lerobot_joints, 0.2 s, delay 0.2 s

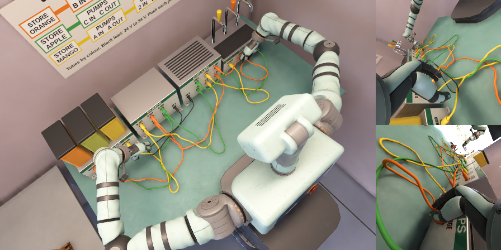R joints 58 74 -54 68 151 -87 -70, 535 -394 50, 12 1 -99, 2 100 1, 9, tips 13 27 105, 18 46 106, 4 51 105. L joints 48 85 -32 106 144 -83 -42, 452 296 147, 12 -1 -99, 2 100 -1, 39, tips 12 -13 104, 18 -65 105, 4 -65 105. Torso joints 211. Base. Camera 50 262 1104, 36 -18 -92, -64 -76 -10
{"right_j1.pos": 58.2, "right_j2.pos": 74.0, "right_j3.pos": -53.6, "right_j4.pos": 67.6, "right_j5.pos": 151.4, "right_j6.pos": -86.8, "right_j7.pos": -69.8, "right_grip.pos": 11, "right_thumb_x.pos": 13.2, "right_thumb_y.pos": 27.2, "right_thumb_z.pos": 104.7, "right_index_x.pos": 18.0, "right_index_y.pos": 46.3, "right_index_z.pos": 106.0, "right_middle_x.pos": 3.6, "right_middle_y.pos": 51.2, "right_middle_z.pos": 105.0, "left_j1.pos": 47.6, "left_j2.pos": 85.1, "left_j3.pos": -32.1, "left_j4.pos": 105.5, "left_j5.pos": 144.5, "left_j6.pos": -83.3, "left_j7.pos": -41.9, "left_grip.pos": 48, "left_thumb_x.pos": 12.2, "left_thumb_y.pos": -13.4, "left_thumb_z.pos": 104.3, "left_index_x.pos": 17.5, "left_index_y.pos": -64.9, "left_index_z.pos": 104.8, "left_middle_x.pos": 3.9, "left_middle_y.pos": -64.9, "left_middle_z.pos": 104.8, "t1.pos": 210.7, "forward.pos": 0.0, "left.pos": 0.0, "turn_left.pos": 0.0}

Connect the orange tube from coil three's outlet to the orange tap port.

{"right_j1.pos": 60.7, "right_j2.pos": 70.6, "right_j3.pos": -54.1, "right_j4.pos": 61.6, "right_j5.pos": 151.5, "right_j6.pos": -89.9, "right_j7.pos": -69.8, "right_grip.pos": 0, "right_thumb_x.pos": 18.7, "right_thumb_y.pos": 67.0, "right_thumb_z.pos": 82.1, "right_index_x.pos": 16.1, "right_index_y.pos": 21.5, "right_index_z.pos": 90.6, "right_middle_x.pos": 4.4, "right_middle_y.pos": 37.4, "right_middle_z.pos": 98.8, "left_j1.pos": 48.1, "left_j2.pos": 84.5, "left_j3.pos": -32.4, "left_j4.pos": 104.9, "left_j5.pos": 144.4, "left_j6.pos": -83.7, "left_j7.pos": -41.7, "left_grip.pos": 49, "left_thumb_x.pos": 12.2, "left_thumb_y.pos": -14.0, "left_thumb_z.pos": 104.5, "left_index_x.pos": 17.5, "left_index_y.pos": -65.0, "left_index_z.pos": 104.7, "left_middle_x.pos": 3.9, "left_middle_y.pos": -65.1, "left_middle_z.pos": 104.8, "t1.pos": 210.7, "forward.pos": -0.2, "left.pos": 0.0, "turn_left.pos": 0.0}
